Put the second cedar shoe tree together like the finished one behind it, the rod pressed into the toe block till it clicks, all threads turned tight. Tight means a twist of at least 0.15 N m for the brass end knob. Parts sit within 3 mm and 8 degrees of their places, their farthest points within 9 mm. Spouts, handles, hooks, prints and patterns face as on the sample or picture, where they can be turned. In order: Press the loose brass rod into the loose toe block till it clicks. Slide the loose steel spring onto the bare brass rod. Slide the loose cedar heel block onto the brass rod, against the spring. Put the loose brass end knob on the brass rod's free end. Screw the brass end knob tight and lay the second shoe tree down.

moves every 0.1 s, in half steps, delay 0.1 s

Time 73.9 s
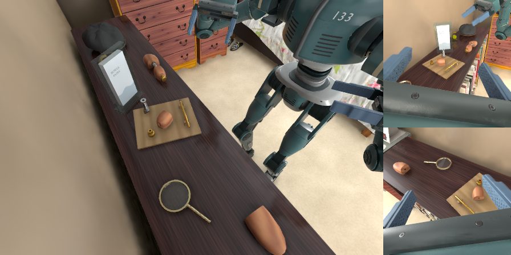C553 R513577394468550420406489531110e514610479 L576573325415507553552529580110e647638317

hold
L496504494500500496500
L490512486497502490500
L479528471493504478500
L466548455489506466492
L457564439488510457500
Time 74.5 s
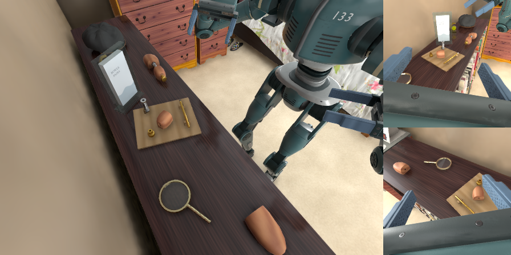C553 R513577394468550420406489531110e514610479 L571579319419523555559524577102e648632310

L454574429486512452500
L456582424486512452500
L460584425488512457500e479436454
L462588424489512462500e484434458
L467592423490512469500e474444467
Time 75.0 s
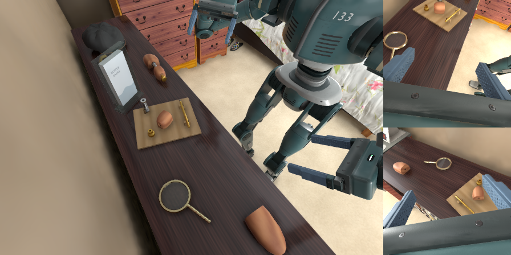C553 R513577394468550420406489531110e514610479 L559601299444559558574504567102e643614296

L472594426492512476500e465458479
L475594429494514483500e453472489
L481596431495514490500
L483598436495512496500
L487592444497512503500
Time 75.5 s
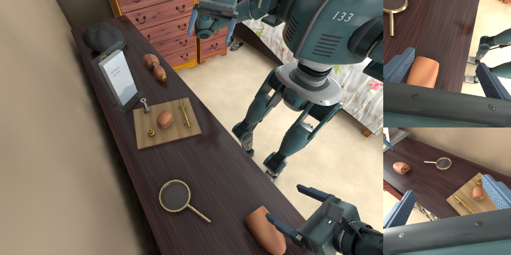C553 R513577394468550420406489531110e514610479 L553627279461569561582495557102e630607293

L490582452497510507500
L494564464497508507500
L496542477498506506500
L496522488
L497508497
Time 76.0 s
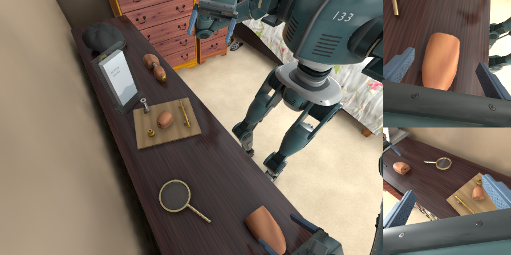C553 R513577394468550420406489531110e514610479 L552642270463568564586499551102e619603294

L500502500499500502500
L500500500
hold
L497504503
L495512507
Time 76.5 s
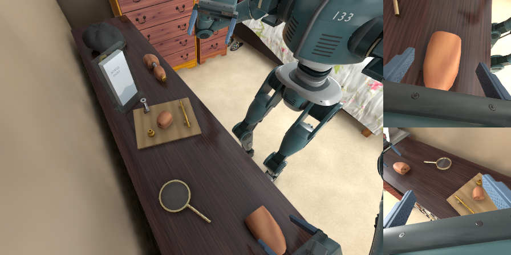C553 R513577394468550420406489531110e514610479 L551643271462567563586500551102e619604295

L491524512
L487536517498500499489
L485544522
L485548524
L487540519
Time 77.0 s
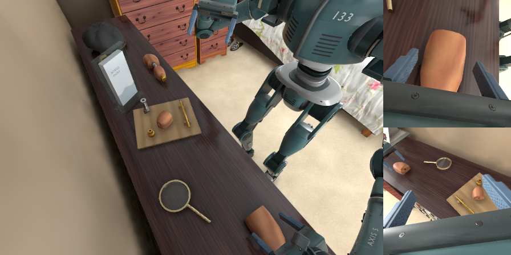C553 R513577394468550420406489531110e514610479 L548652275462568563586500551091e619608297

L491532514
L493520508
L496510505500500500472
L499504502
hold
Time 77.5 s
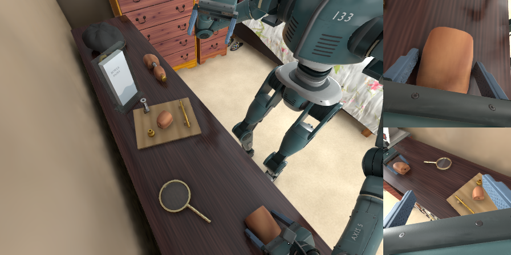C553 R513577394468550420406489531110e514610479 L546657278462568563586500551081e617610298

hold
hold
R500502500
R496508499500498500500 L500494500
R493518497501496498500 L500484500
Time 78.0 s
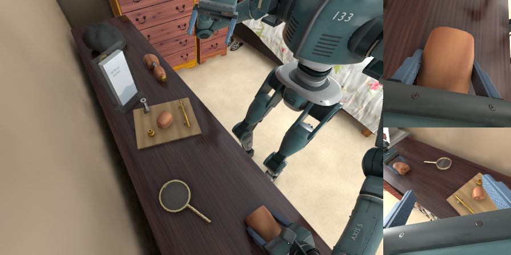C553 R513578393469550419405489530110e514611480 L546657278462568563586500551075e617610298

R486534497503492499500 L500470500
R478552496503486499460 L499458502
R470572495503482497460 L494448511501500503500
R465584496506480496460 L485446522502502505500
R463590495506480496460 L475456544504504508500
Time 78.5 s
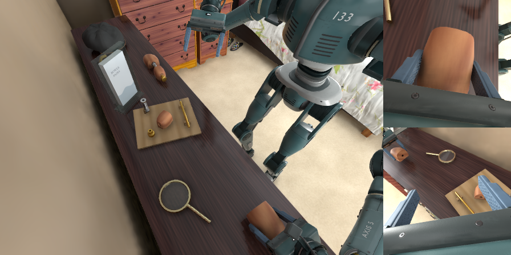C553 R505596392483554418402491515084e524620488 L544644281461567564586502550075e621610297

R461592496506478496460e535532515 L465468564504506512500e505528515
R461594496506478496460e530528507 L455484586505508515500
R463592495508478496465e519520501 L449494596504508517500
R467592496508478496500e511516493 L447498602503508516500
R469592497506476496500e507514488 L447498602501506515500
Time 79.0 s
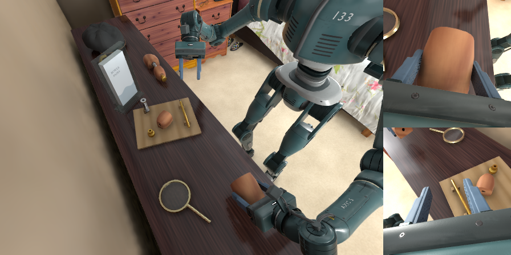C553 R496619391500558419400495496043e531627489 L533641303458560568589512545075e622619303

R469592497506476496500e503510482 L448498600500506513500
R469588497508478496500e496508477 L447498597500504513500
R475576497505482498500 L451500586498502512500
R481562499505484498500 L460500573496502509500
R487540500503490499500 L474500548498502506500
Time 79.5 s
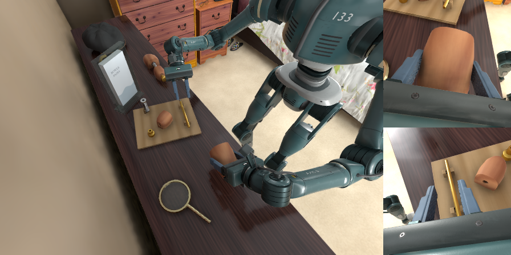C553 R488643390519562424403500475035e530629483 L519641330454556569588523541075e616626311

R492524499503494499500 L485500529499502504500
L493500512
R500502500
L500500500
hold
R500502500
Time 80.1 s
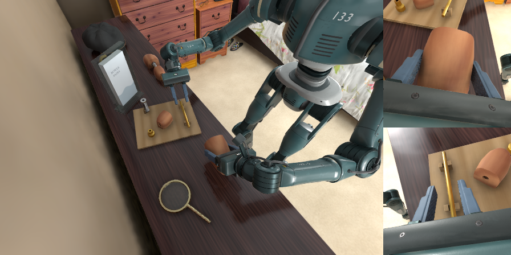C553 R488645390521563425404500473035e529629482 L517641332453556569588524540075e615627312

R502508494
R502516488
R506528479
R507538469500500500489
R507538469
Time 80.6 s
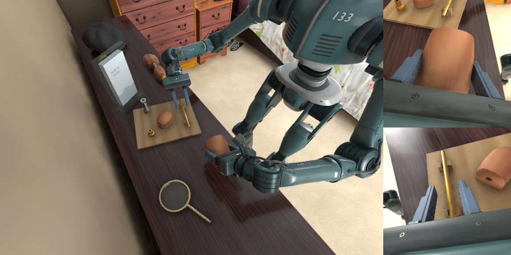C553 R489651386521563425404500473032e530631478 L517641332453556569588524540075e615627312

R507530475
R505518487
R502510494500500500475
hold
R501502498
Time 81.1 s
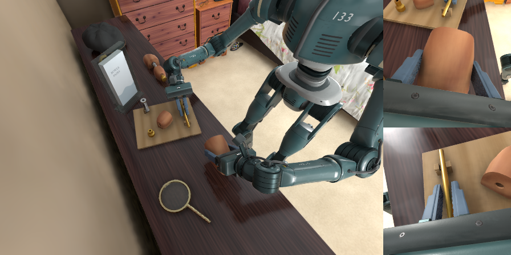C553 R490656382521563425404500473009e531633476 L517641332453556569588524540075e615627312

hold
hold
R500494500
R501484498
R503468499503502499500 L493498506499500502500
R507454498508504496500e488490498 L484496515500502506500
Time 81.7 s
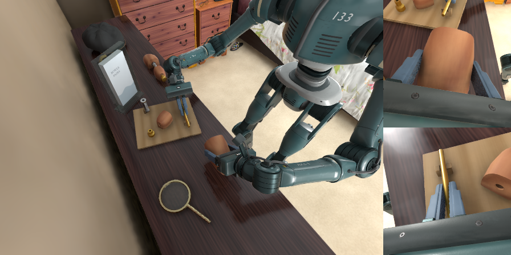C553 R490652382521563425403501474008e530632476 L517641333453556569588525540075e615627312

R516436497515504493500e476480489 L467496532503508514500
R526426493525504490500 L455498547505510521500
R532434488529504490500 L449498556504512523500
R533448485529504492500 L452500555504512523500
R527466480520502492500 L466500541504508517500
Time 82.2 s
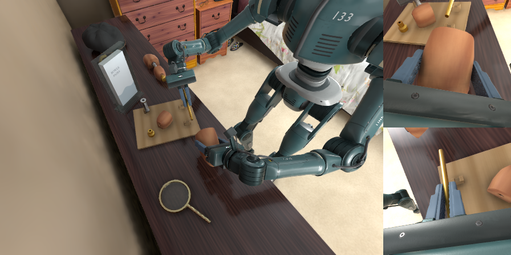C553 R496637380523575438403512479008e521624470 L507640344451546575586538533075e605628320

R517484478510502495500 L481498523505504510500
R508496484504500500500 L492498510
R504500491
hold
R501500498
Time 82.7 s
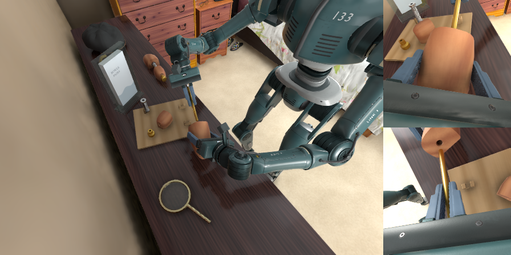C553 R500633376524579444403516481008e519623465 L503640348451540577585542532075e603628322

hold
hold
R502502494
R502502488
R503502482
R504504478
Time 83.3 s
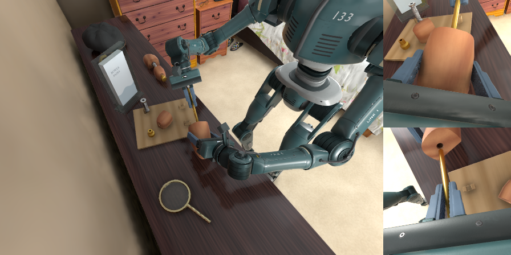C553 R500634373524579444403516481008e519623464 L503640348451541577585542532075e603628322

R505506474
R506508472
R508506473 L499498504
R508506473 L497498507
R507506477 L495496513
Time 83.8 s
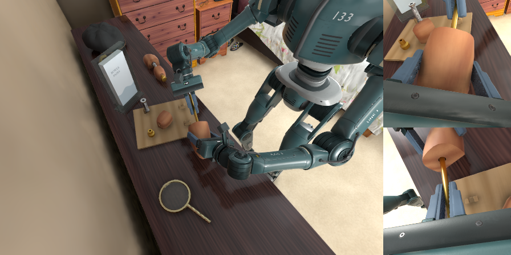C553 R501636366524580445403516481008e519623458 L503641348450541576585542532075e603628322

R506504479 L497492520
L495492524
R507504488 L496494522
R505500498 L499496515
R504498508e506508507 L502498507
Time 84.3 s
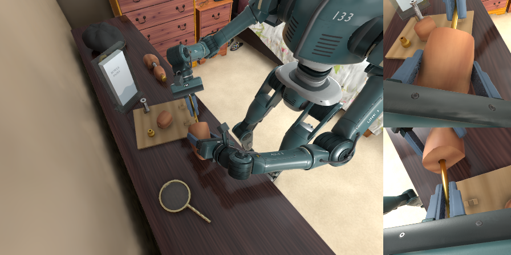C553 R501636366524580445403516481008e519623458 L503640348450541576585542532075e603628322

R500498511 L501498503
R498498512
hold
hold
hold
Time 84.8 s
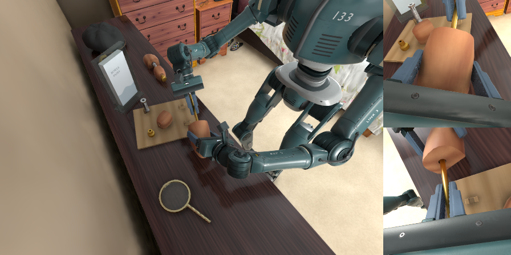C553 R502636367524579444403516481008e520624459 L503640349451541577585542531075e603628322

R498498506500500500514
hold
hold
hold
R500496500501500498513
R498488499
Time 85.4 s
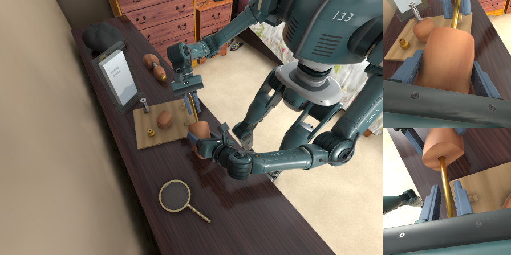C553 R501635368524579444403516481027e519623459 L503640348451541577585542532075e603628322

R493476502500500500500
R488462504499502502500
R473460509497510503500
R455468517492522505500
R434484529488536508514
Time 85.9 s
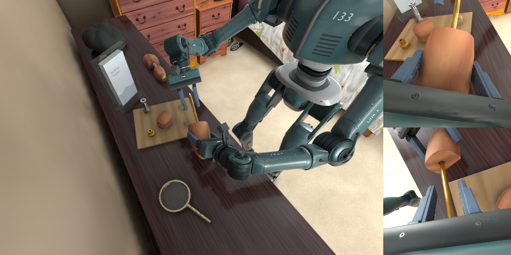C553 R497627369520579441402515486035e517620461 L503640348451541577585542532075e603628322

R416506541488546510500e515518551
R406520550488554510500e526526557
R404528556487558512500
R402530562486560514500
R403532566486562514500
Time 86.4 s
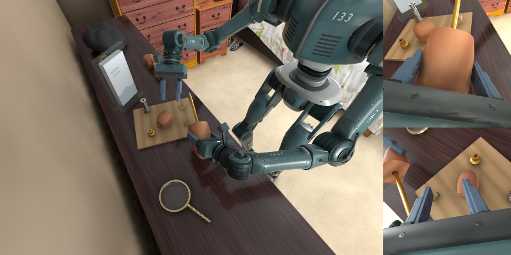C553 R473631382481571432406506532049e524626476 L503640348451541577585542532075e603628322

R412530563489556513500
R426528556493548512500e529524513
R443522543494536511500
R466514528497524507500
R482508515499514504500
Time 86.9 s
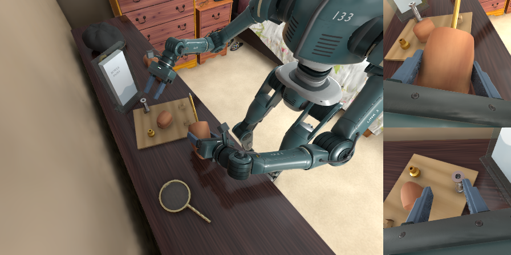C553 R452638397444561444429501571049e530631480 L503640348451541577585542532075e603628322

R493502506
hold
hold
R501500498
R498504495
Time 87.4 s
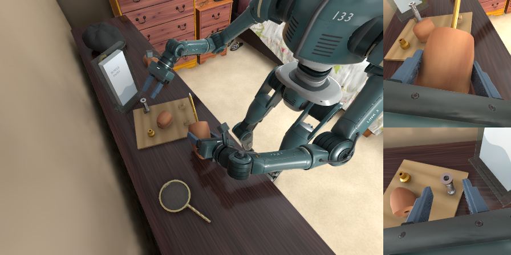C553 R451638398443560445431501572049e531631480 L503640348451541577585542532075e603628322

R494512493
R487524489
R480538480
R477544476499500502484
R480540480
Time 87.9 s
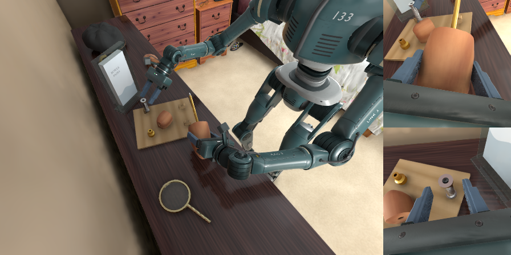C553 R446647393442560444431500572044e530633475 L503640348451541577585542532075e603628322

R486526486
R492514493
R496506499500500500477
R498502499
hold
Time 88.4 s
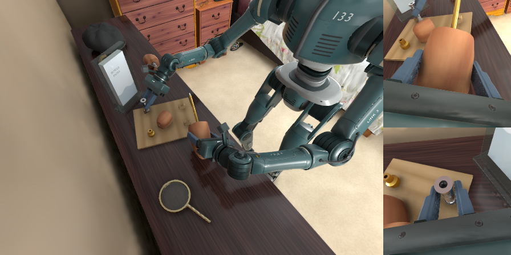C553 R444650392442560444431500572017e530633473 L503640348451541577585542532075e603628322

hold
hold
R501494498500500500493
R501486498
R501470498 L500498500
R501456496496498499500 L498496499502498501500
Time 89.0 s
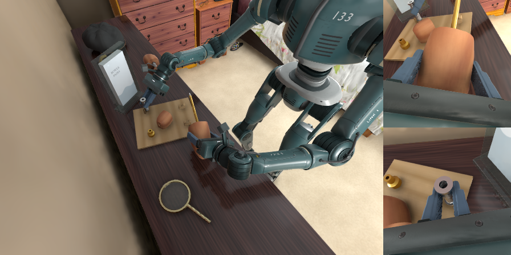C553 R445646392443560444431501572017e529632473 L503640348451541577585542532075e603628322

R506440485490496492500 L495494496506490500500
R511428472482494485500 L491490495511482498500
R515420459473492475500 L486488491518474496500
R520416446468490465500 L485488490525468496500e523530519
R523412438464488459500 L483488487531462497500e528536528
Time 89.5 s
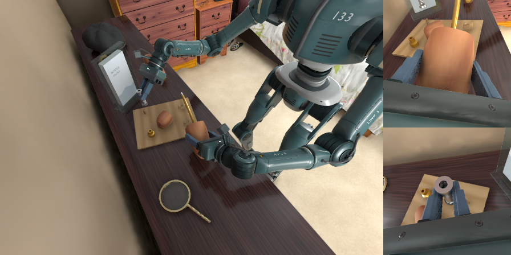C553 R448624381461556427430533563017e522627467 L499637346435530570575533557075e607633324

R526410435464488454500 L484490486535460498500
R525410439466486453500e474464433 L487490484535462498500
R527412440469486452500 L488492487535464498500
R527430446475488459500 L489492489530472500500
R525450456482490468500 L491494490525478503500
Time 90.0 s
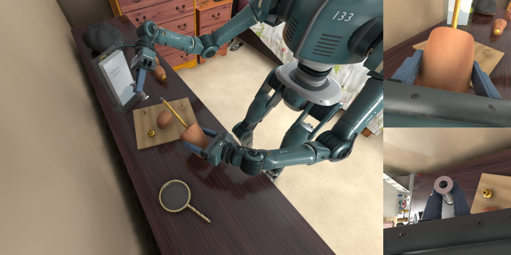C553 R455604366490544411444572542017e516617450 L496635342416513553554511583075e615641332

R520474469489494479500 L494496493516486502500
R516492480495498490500 L497498497508492501500
R512502490 L498498499
R508504496
R503502499500500500500
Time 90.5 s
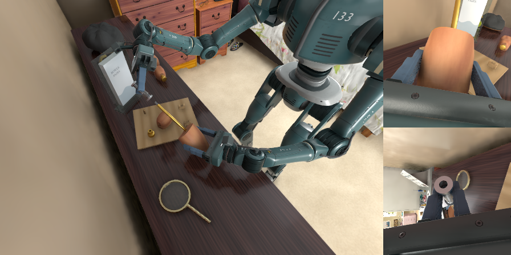C553 R459601361497540409451579537017e516616447 L495635341412508547548505588075e616642335

hold
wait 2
R504504500
R508506496
R511510493499500497500
R515510493
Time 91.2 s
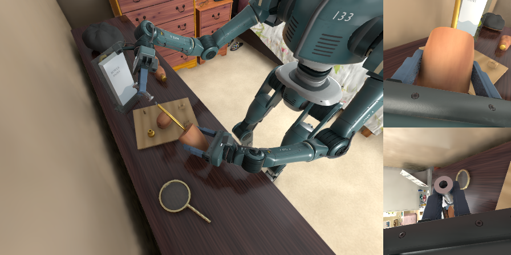C553 R460602360497540408452580537017e516618447 L495635342412508548548505588075e616642335

R516512491
R516512491
R514512492
R512510492
R511508493
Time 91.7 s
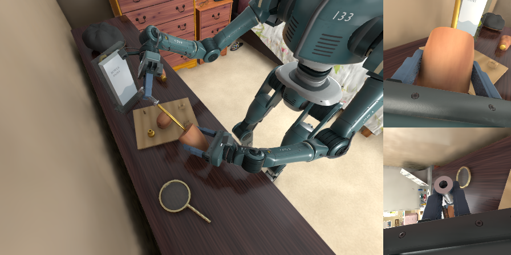C553 R464605358497540408452580536017e519621447 L495635342412508548548505588075e616642335

R508506496
hold
hold
hold
R506506496
R516514491
